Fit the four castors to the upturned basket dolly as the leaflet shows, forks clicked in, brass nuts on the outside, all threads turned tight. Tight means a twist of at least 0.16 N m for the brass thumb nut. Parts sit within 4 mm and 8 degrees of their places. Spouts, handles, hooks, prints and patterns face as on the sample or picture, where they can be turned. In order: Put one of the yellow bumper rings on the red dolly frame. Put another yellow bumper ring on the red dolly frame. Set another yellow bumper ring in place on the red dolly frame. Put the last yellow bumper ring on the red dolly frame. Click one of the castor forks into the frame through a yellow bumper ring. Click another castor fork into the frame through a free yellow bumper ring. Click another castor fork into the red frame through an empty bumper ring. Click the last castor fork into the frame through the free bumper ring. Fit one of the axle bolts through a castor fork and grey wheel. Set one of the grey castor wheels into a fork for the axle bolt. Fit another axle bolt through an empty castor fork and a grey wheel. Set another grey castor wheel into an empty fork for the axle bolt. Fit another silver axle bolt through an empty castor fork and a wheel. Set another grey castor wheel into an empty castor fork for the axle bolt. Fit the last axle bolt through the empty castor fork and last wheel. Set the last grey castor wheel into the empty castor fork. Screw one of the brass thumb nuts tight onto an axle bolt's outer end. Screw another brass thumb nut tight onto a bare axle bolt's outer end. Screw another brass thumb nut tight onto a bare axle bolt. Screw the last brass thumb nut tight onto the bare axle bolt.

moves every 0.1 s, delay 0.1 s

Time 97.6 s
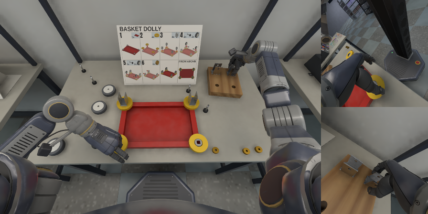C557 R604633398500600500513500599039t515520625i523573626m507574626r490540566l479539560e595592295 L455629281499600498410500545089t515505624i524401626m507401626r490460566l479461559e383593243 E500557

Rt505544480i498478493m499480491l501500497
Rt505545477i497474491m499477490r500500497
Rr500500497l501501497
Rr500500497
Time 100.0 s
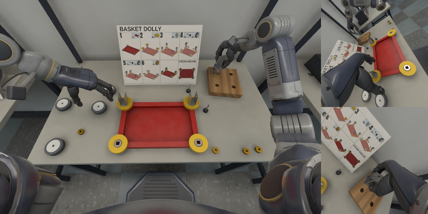C557 R569601374501600501470499595027t514526624i523569625m507569625r490543556l478542551e600594289 L444594319500600499405500468089t515505624i524401626m507401626r490460566l479461559e377573257 E500557

R457497470499486500500 L489513537501484500500e503500512
R457499469499487500500t502520494 L491513530501487500500
R457499469500487500500t503527491i499486496m500487495e493506501 L493509520501491500500
R457500469500486501500t503532488i498483495m499485494e493505502 L496506511501495500500
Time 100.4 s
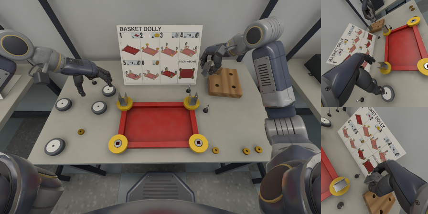C557 R551600361501600500451500587028t515526624i523569625m506569625r490543556l478542551e597598289 L439599336500600499415500447089t515505624i524401626m507401626r490460566l479461559e378573262 E500557

R457500469499486501500t504533487i498482495m499484494 L498502505501497501500
R458499469499487500500t504534486i498481494m499483493 L500500501
R457499470500487500500t504533487
R457500470500486500500t504532488i498482495m500484494
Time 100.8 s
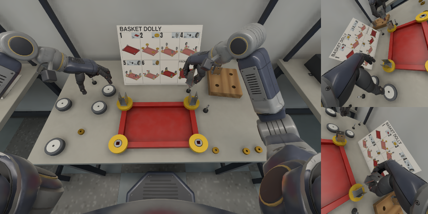C557 R532600348501600500434500576027t515527624i523569625m506568625r490543556l478542551e593600291 L437601340500600500418500442089t515505624i524401626m507401626r490460566l479461559e378573263 E500557

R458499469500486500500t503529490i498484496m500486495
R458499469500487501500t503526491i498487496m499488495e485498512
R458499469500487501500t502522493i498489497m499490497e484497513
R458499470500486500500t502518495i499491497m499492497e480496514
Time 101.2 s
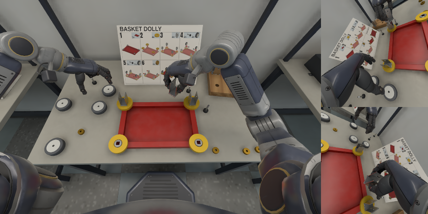C557 R513600334501600500420500561027t515526624i524568625m507568625r490543556l478542551e587600295 L437601339500600500418500442089t515505624i524401626m507401626r490460566l479461559e378573263 E500557

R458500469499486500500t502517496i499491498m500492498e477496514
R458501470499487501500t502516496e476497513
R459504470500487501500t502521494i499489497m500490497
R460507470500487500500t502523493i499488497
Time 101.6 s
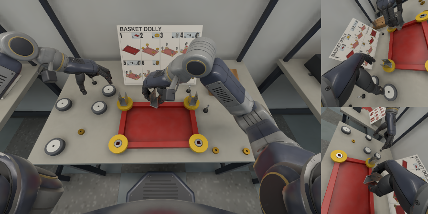C557 R494600321501600500410501543028t515526624i524569625m506569625r490543556l478542551e577598302 L437601339500600500418500442089t515505624i524401626m507401626r490460566l479461559e378573263 E500557

R460511471500486500500t502522493
R460514471500486501500i498489497m499490496
R461517471500487501500
R462518472500487501500
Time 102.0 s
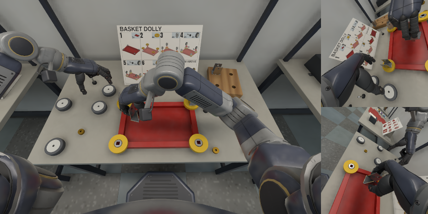C557 R476605309501600500403501523028t515526624i524568625m507569625r490543556l478542551e565598305 L438601339500600500418500442089t515505624i524401626m507401626r490460566l479461559e378573263 E500557

R464519473500487500500t502525492i499487497m500489496e475501501
R467519475500489500500t502526491m500488495e477501500
R475518481500491501500i499486496e483503497
R483517486500494501500i498487496
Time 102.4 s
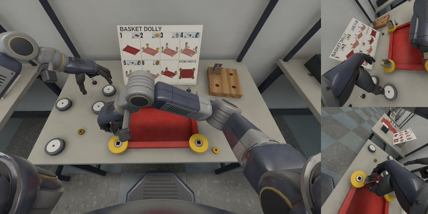C557 R460614297501600500400501504027t515526624i524568625m506568625r490543556l478542551e553599305 L438601339500600500418500442089t515505624i524401626m507401626r490460566l479461559e379573263 E500557

R492513492501497501500t502524492
R498508496i498488497m499489496
R501503499
Rt502523493
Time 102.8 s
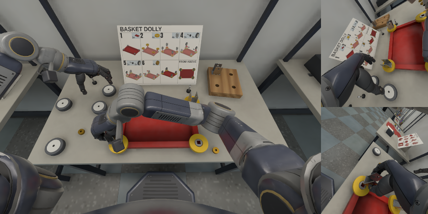C557 R455620294501600501400501498027t515526624i523568625m506568625r490543556l478542551e550602303 L438601340500600500418500442089t515505624i524401626m507401626r490460566l479461559e379573263 E500557

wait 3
Rt502522493i499489497m500490496
R502499499 L502499499
hold
Rt502523493i499488497
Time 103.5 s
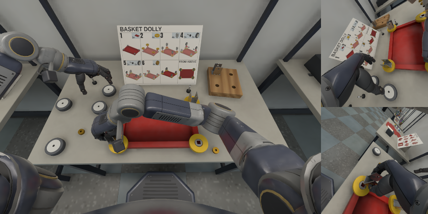C557 R455621294500600500400500499027t515526624i523568625m506568625r490543556l478542551e551602303 L438601340500600500418500442089t515505624i524401626m507401626r490460566l479461559e379573263 E500557

hold
hold
L501499498
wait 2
L501499499
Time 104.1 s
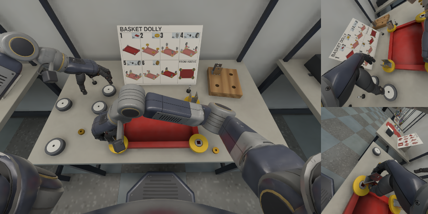C557 R455621294500600500400500499027t515526624i523568625m506569625r490543556l478542551e551602303 L438601339500600500418500442089t515505624i524401626m507401626r490460566l479461559e379573263 E500557

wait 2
R502500498501500500500
R504501496503500501500
R505504494504500501500
R505505493505500501500
R504505494504500501500
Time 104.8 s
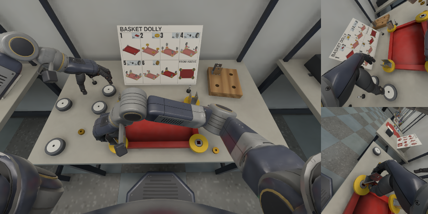C557 R456622293500600504400500499027t515526624i523568625m506569625r490543556l478542551e552603302 L438601339500600500418500442089t515505624i524401626m507401626r490460566l479461559e379573263 E500557

R503506496
R502506498
R501505499
R501504499
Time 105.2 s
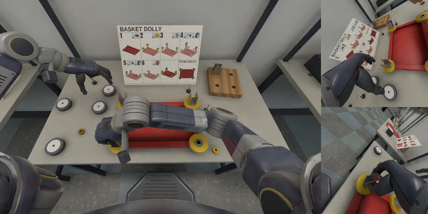C557 R457624291499600507400499499027t515526624i523568625m506569625r490543556l478542551e553605301 L438601339500600500418500442089t515505624i524401626m507401626r490460566l479461559e379573263 E500557

R501503499
hold
hold
hold
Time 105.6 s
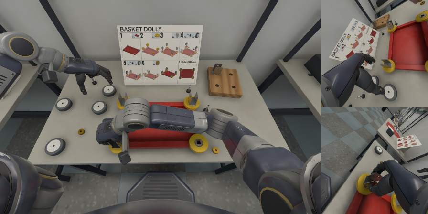C557 R457626291499600507400499498027t515526624i523568625m506569625r490543556l478542551e554606300 L438601339500600500418500442089t515505624i524401626m507401626r490460566l479461559e379573263 E500557

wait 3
R501500499t503533487i498483494m499484493
R501502499t505542481i498478492m499480491
R501505499t505542480m499479491
R501507499t506544479i497477492m499478491
R501509499t506543480i497478492m499479491
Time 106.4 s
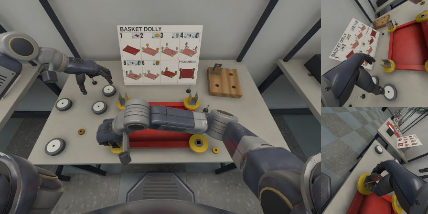C557 R457628291499600507400499499026t515526624i524568625m506568625r490543556l478542551e554607299 L438601339500600500418500442089t515505624i524401626m507401626r490460566l479461559e379573263 E500557

R501509499t505540482i497479493m499480492
R501509499t504536485i498481494m499483493
R501509499t504533487i498484495m499484494
R501512500t504530489i498485496m499486495
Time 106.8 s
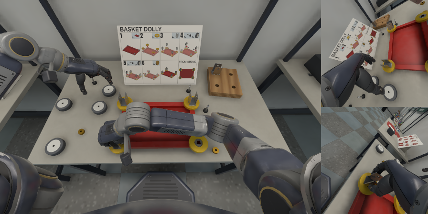C557 R457631291498600507400498498026t514526624i524568625m506568625r490543556l478542551e555609298 L438601339500600500418500442089t515505624i524401626m507401626r490460566l479461559e378573263 E500557

R501515500t504529490i498486496m500487495
R501517500e504504497
R501518500t504532489i498485496m500485495
R501518500t505538484i498482494m499483494
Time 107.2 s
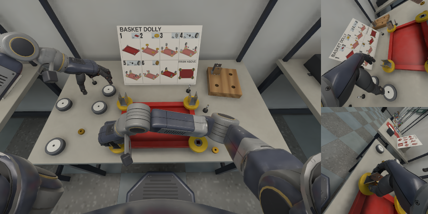C557 R456632292497600508400497498027t514526624i523567625m507567624r490543556l478542551e555609298 L438601340500600500418500442089t515505624i524401626m507401626r490460566l479461559e378573263 E500557

Rt506543480i498479493m499480493
R502517500t506545478i498478492m499479492
Rt507547477i498477492m499479491
hold
Rt506544479i497479493m498480492
Rt505539483i497482494m498483494
R501516499t504537486i498483495m498484495
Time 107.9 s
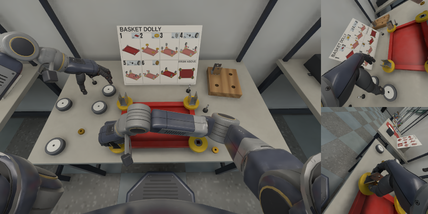C557 R456632292497600509400497498026t515526624i523567625m507567624r490543556l478542551e556609298 L438601340500600500418500442089t515505624i524401626m507401626r490460566l479461559e378573264 E500557

R501513499t504535486i498484495m498485495
R502510499t504534487
R501505499i498485495m499486495
R501501500m500485495
R502498500t504535487i499484495
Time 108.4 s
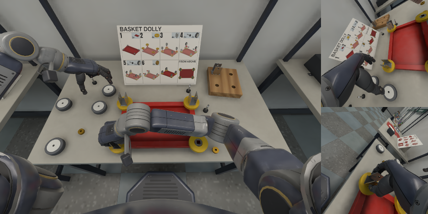C557 R456631292498600508400498498027t514526624i523567625m506567624r490543556l478542551e555609298 L438601340500600500418500442089t515505624i524401626m507401626r490460566l479461559e378573263 E500557

R502496500
R501495499
Rt503533487
Rt503531489i498485496m499486495
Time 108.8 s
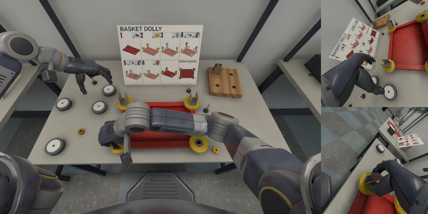C557 R457631291499600507400499499027t515526624i524568625m507568625r490543556l478542551e555608298 L438601339500600500418500442089t515505624i524401626m507401626r490460566l479461559e379573263 E500557

Rt503530489
Rt503529490i498486496m499487495
Rt503527491i498487496
Rt502525492m499488496
Ri498488497
Rt502525492m499489496
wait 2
R502497499
R502499499t503526491i499487496m499488495
R501500499
R501501499t502520494i499490497m499491497
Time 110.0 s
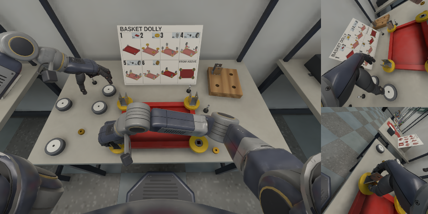C557 R457631291498600507400498498027t515526625i524568626m506568625r490543556l478542551e556608298 L438601339500600500418500442089t515505624i524401626m507401626r490460566l479461559e379573263 E500557

Rt501507498i499497499m500497499
Rt500499500i500501500m500501500
Rt500498500i500503500m500502500
Rt500497500i500504500m500503500
Rt500496500i500504500m500504500
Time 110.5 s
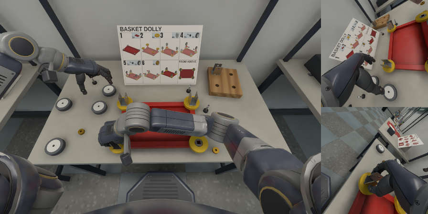C557 R457631291498600507400499498032t515523625i524570625m506570625r490543556l478542551e555608298 L438601339500600500418500442089t515505624i524401626m507401626r490460566l479461559e379573263 E500557

Rt500493500i500506500m500508500r500500503l500499504
Rt500495500m500505501r500499504l500499503
R501500499r500498507l501498506
Rr500499505l500500503
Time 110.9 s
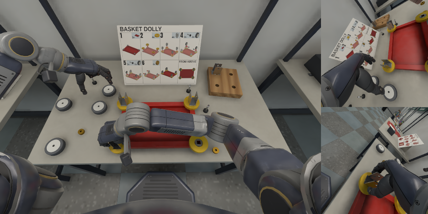C557 R457631291499600507400499499044t515517625i524576625m506577625r490542559l478541554e555608298 L438601339500600500418500442089t515505624i524401626m507401626r490460566l479461559e379573263 E500557

Rr499500505l500500503
Rr500500502l500500502
Rr500500502
Rt500501500r500499502
Rl501500501
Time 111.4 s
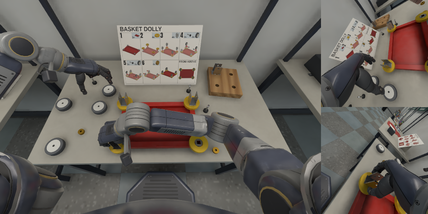C557 R457631291499600507400499498045t515517624i524577625m506577626r490541565l478540558e555608298 L438601339500600500418500442089t515505624i524401626m507401626r490460566l479461559e379573263 E500557

R501499499r500499502
R501495499
R501489499l500499501
R501479499500501500500
R502470500500503500500r500500499
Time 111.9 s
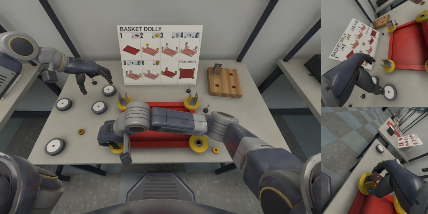C557 R457629291499600507400499499044t515517624i524577625m506577626r490540567l479540559e555608299 L438601339500600500418500442089t515505624i524401626m507401626r490460566l479461559e379573263 E500557

R506465502500506500500
R512466506500508500500t500498500i500502500m500502500e499485512
R523474513500510501500e512491507
R532484519500513501500e523499501
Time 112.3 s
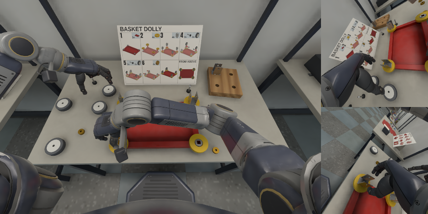C557 R459616293499600507400499507045t515517624i524577625m506577626r490540566l478539560e553602303 L438601339500600500418500442089t515505624i524401626m507401626r490460566l479461559e379573263 E500557

R540492523499514500500
R544497527499514500500
R546500528499514500500
R546500527500514500500
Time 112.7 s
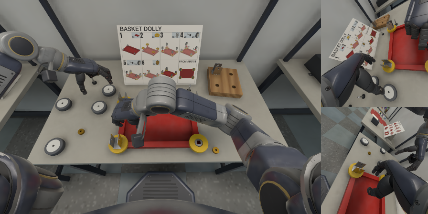C557 R475611303499600506404498527048t515516624i524578625m506579626r490540566l478539560e565604301 L438601339500600500418500442089t515505624i524401626m507401626r490460566l479461559e378573263 E500557

R545500527500513500500
R545500527500513500500e530506481
R546500527499514500500e528504481
R546500527499514500500
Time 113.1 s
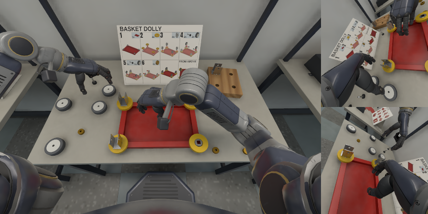C557 R495611316500600506411497546048t515516624i524578625m506579626r490540566l478539560e579608292 L438601339500600500418500442089t515505624i524401626m507401626r490460566l479461559e378573263 E500557

R545500528500514500500
R545500528500514500500
R545499527499514500500
R546499527499513500500
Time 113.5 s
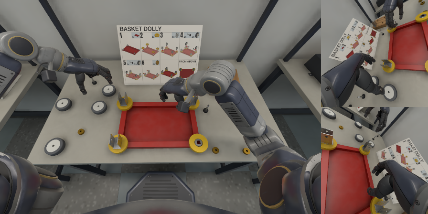C557 R515611328500600505423497564048t515516624i524578625m506579626r490540566l478539560e588610283 L438601339500600500418500442089t515505624i524401626m507401626r490460566l479461559e378573263 E500557

R546500527500513500500e514497489
R545500528500514500500e513496491
R545499528500514500500e511495494
R545499527500514500500e510495495
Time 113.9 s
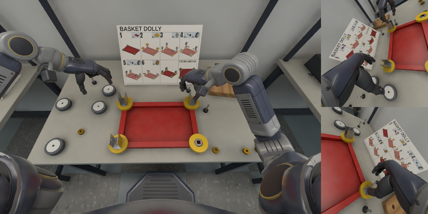C557 R534611341500600503438498578048t515516624i524578625m506579626r490540566l478539560e594610278 L438601339500600500418500442089t515505624i524401626m507401626r490460566l479461559e378573263 E500557

R545500527500514500500
R546500528500514500500
R546500527500514500500
R545499527500514500500
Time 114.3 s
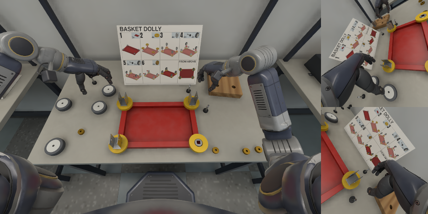C557 R554611353501600502456498590048t515516624i524578625m506579626r490540566l478539560e598608276 L438601339500600500418500442089t515505624i524401626m507401626r490460566l479461559e378573263 E500557

R544499528500514500500
R542500529500514500500e508486508
R535502532500514500500
R528503536500514500500
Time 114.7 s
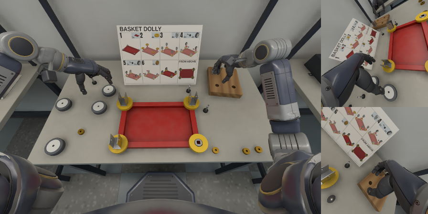C557 R573612366500600501476499597048t515516624i524578625m506579626r490540566l478539560e601603279 L438601339500600500418500442089t515505624i524401626m507401626r490460566l479461559e378573263 E500557

R517505542500514500500
R508506547500514500500
R501509548500513500500
R498511545500512500500
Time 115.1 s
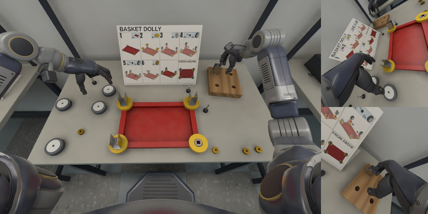C557 R582614384500600500497500600048t515516624i524578625m506579626r490540566l478539560e599596289 L438601339500600500418500442089t515505624i524401626m507401626r490460566l479461559e378573263 E500557

R498512535501509500500
R498512524501507499500
R499511512
R499509504501501500500
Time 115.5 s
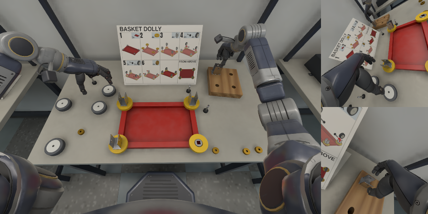C557 R582619400500600499511501599048t515516624i524579625m506579626r490540566l478539560e591589299 L438601339500600500418500442089t515505624i524401626m507401626r490460566l479461559e378573262 E500557

hold
R499501499
hold
hold
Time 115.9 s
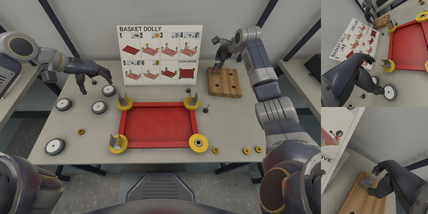C557 R582622401500600500512500599048t515516624i524579625m506579626r490540566l478539560e590590300 L438601339500600500418500442089t515505624i524401626m507401626r490460566l479461559e378573262 E500557

hold
hold
hold
R499499499
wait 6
R501502498e503498499
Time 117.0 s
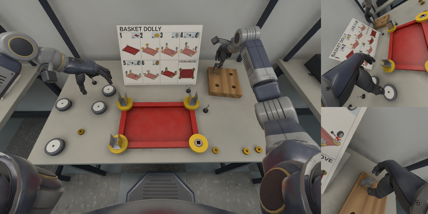C557 R582622401500600500512500599048t515516624i524579625m506579626r490540566l478539560e590590300 L438601339500600500418500442089t515505624i524401626m507401626r490460566l479461559e378573262 E500557

R502506497
R503511497
R502516497
R501518498
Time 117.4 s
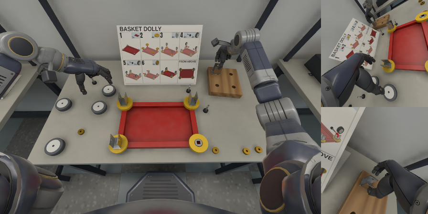C557 R582625401500600500512500599048t515516624i524579625m506579626r490540566l478539560e591591299 L438601339500600500418500442089t515505624i524401626m507401626r490460566l479461559e378573262 E500557

R500518499
R500513499
R500508499
hold
